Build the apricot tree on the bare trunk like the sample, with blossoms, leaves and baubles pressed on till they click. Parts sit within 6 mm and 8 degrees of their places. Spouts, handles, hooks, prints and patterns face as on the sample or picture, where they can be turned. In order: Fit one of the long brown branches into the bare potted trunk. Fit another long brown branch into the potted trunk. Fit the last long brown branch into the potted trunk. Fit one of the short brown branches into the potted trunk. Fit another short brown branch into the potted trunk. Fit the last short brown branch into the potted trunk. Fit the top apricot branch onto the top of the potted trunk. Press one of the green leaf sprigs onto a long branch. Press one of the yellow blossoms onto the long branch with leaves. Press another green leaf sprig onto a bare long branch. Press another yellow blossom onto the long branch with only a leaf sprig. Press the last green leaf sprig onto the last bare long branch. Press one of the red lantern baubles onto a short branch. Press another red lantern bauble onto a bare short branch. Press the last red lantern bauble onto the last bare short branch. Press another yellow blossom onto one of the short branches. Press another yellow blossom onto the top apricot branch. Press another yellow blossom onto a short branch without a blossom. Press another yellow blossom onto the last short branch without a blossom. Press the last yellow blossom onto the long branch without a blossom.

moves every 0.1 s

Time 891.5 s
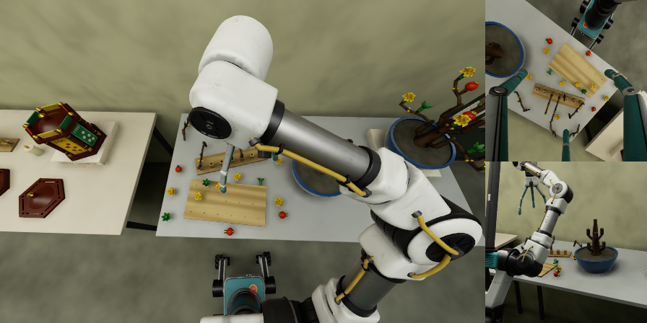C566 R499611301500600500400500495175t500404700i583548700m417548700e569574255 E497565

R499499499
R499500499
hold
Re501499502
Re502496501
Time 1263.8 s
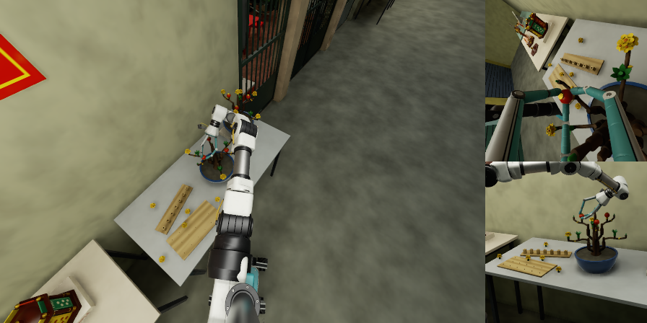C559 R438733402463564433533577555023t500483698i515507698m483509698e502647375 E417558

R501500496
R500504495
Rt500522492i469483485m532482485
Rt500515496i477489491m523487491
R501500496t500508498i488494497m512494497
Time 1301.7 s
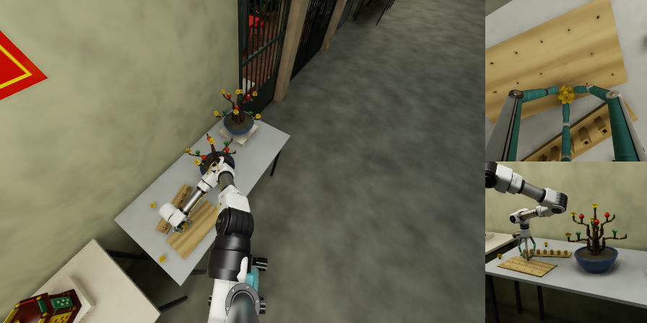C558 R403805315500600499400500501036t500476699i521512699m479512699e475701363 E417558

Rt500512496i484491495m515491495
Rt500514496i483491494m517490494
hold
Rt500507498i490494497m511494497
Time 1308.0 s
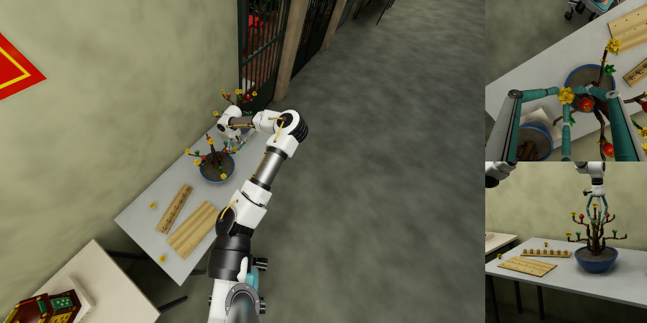C558 R487730416500600500400500508033t500477698i520511699m481512699e541614353 E417558

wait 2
R498499499
hold
Rt500507499m511493496
hold
Rt501510498i486493495m514492495
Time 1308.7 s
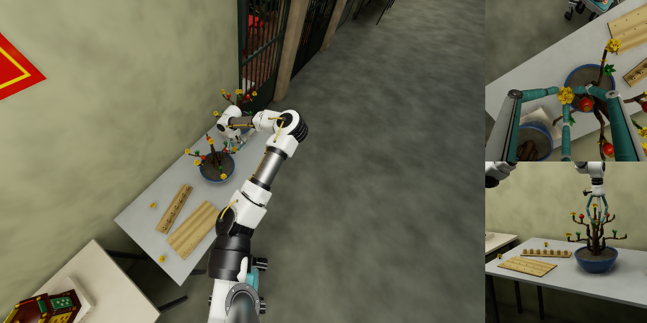C558 R487730416500600500400500508033t500476699i519510699m480511699e541614353 E417558

Rt500509498i489495497m511494497
hold
R500502498t501514496i483491494m518490494
R500506498t500519494i477487491m524486490
R501509498t500521494i475486490m526485490
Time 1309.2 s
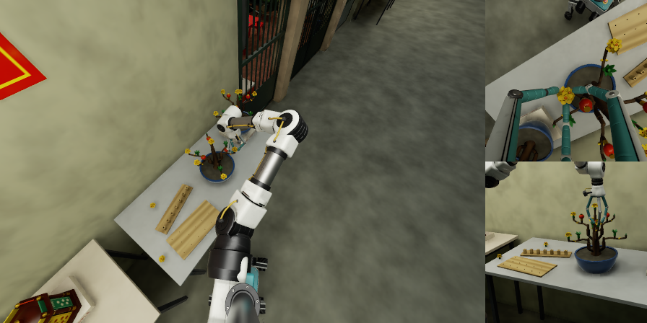C558 R487731416500600500400500508032t500477699i519510698m481511698e541614353 E417558

R501512498t500524492i471484488m530482487
R501514499t500527491i467482486m534480485
R500516499t500529490i466482485m535479484
R499517499t500530489i465481485m535480484
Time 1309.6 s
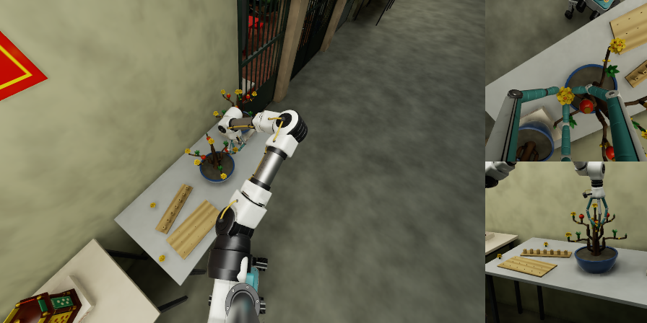C558 R488733417500600501400500508031t500477699i518509697m481511698e541615355 E417558

hold
hold
hold
R496504499
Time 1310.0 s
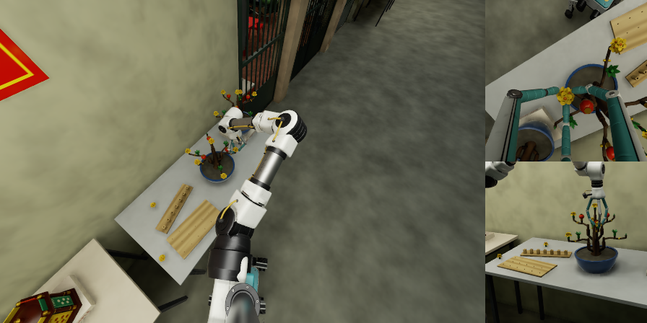C558 R488733419499600501400499508031t500477698i518509697m481511697e541616357 E417558

R495494499t500522493i474486490m527485490
R495493499t500508498i491495498m510494498
Rt500499500i500500501m499500500
Rt500499500i501500500m499500500
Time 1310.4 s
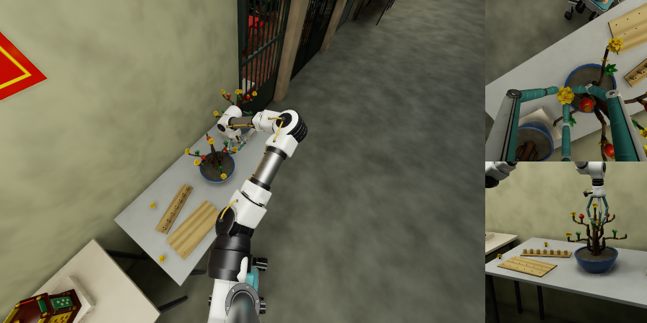C558 R487731417500600500400500508034t500475698i520510698m480511698e541615354 E417558

Rt500499500i501501500m499501500
Rt500499500i501501499m499501500
R499498497
hold
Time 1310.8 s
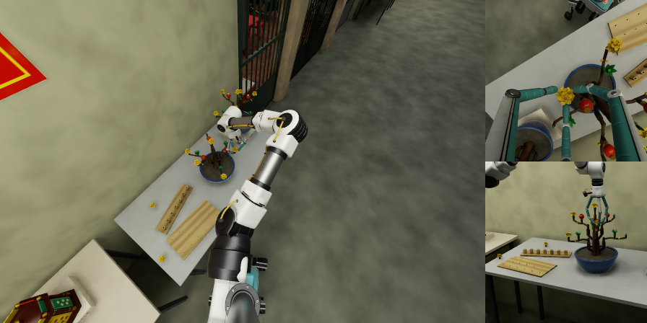C558 R487731416500600500400500508037t500473698i521511698m479512698e541614353 E417558

hold
hold
R500492499
R498484498t500499500i503502501m498501500
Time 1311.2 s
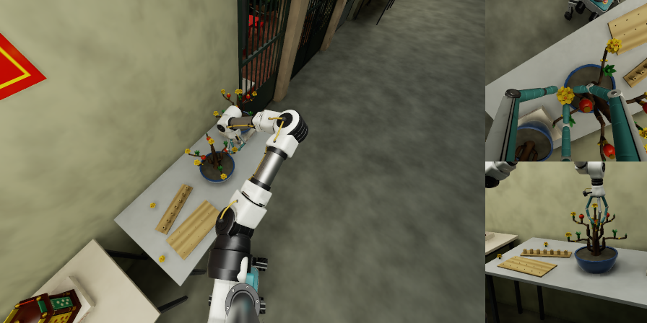C559 R487730415500600500400500508038t500473698i521511697m478512698e541614352 E417558

R490476495500498500500t500498500i503503501m497502500
R480472489500496500500t500497501i504503502m496502501
R466469483500493500500i503503501
R456467479500490500500m498501501
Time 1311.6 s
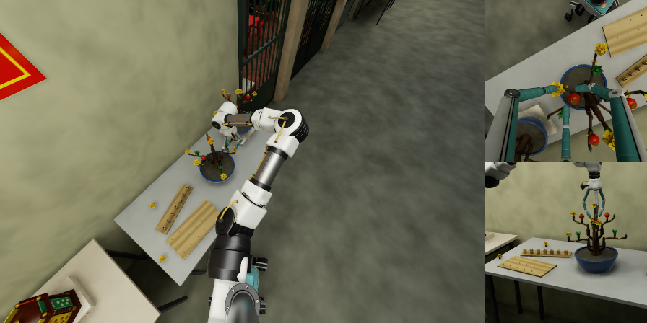C559 R480721412500600500400500503046t500470699i526514699m475515699e541612351 E417558

R449466476500488500500
R447468474500486500500
R445472474500485500500
R443478473500484500500
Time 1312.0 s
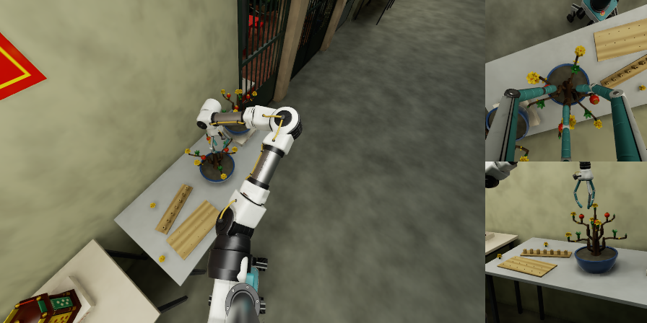C558 R462711404500600500401500486047t500470699i526515699m474515699e537611354 E417558

R441486473500483501500
R440494472499482501500
R441503472499482500500
R441510472500481500500
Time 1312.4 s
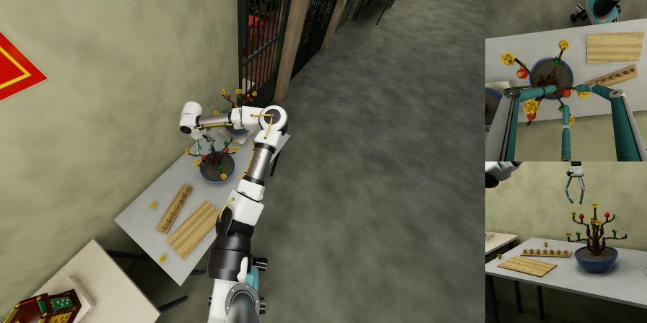C558 R442709396500600500406500466047t500470699i526515699m474515699e528616361 E417558

R442518472500481500500
R442523472500480501500
R444527473500480501500
R446529474500479501500
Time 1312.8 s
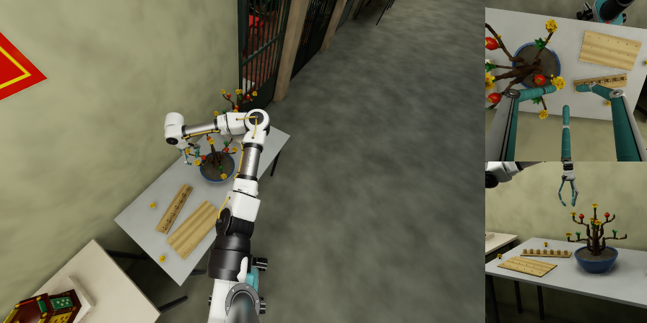C558 R425716388500600500415500448047t500470699i526515699m474515699e515628370 E417558

R448532475500479501500
R449534475500479501500
R451536476500479501500
R452538476500479500500
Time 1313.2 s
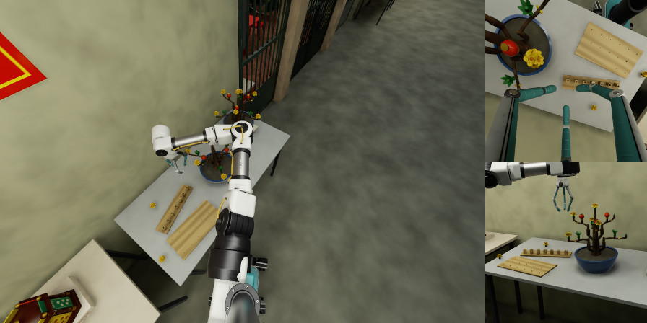C559 R406729379500600499432500426047t500470699i526515699m474515699e500650376 E417558

R453538477501479500500
R453539476501480501500e452567491
R453539476501480501500e453557486
R454540476501480501500e453549483
